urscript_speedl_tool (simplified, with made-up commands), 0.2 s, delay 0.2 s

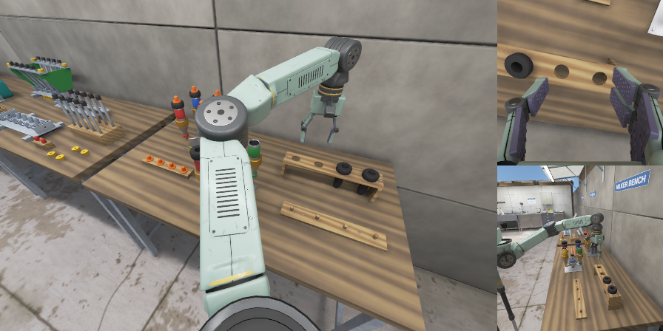R 228 356 538, 0 100 0, -98 0 21, 76. Base. Head 8 42. Camera 592, 0 67 74, 100 0 0

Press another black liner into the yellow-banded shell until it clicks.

speedl(in_tool([-0.036, -0.199, 0.106, -0.02, 0.03, 0.30]), a=5)
rq_move(94)
set_base([0.000, 0.000, 0.00])
set_head([0.00, 0.00])
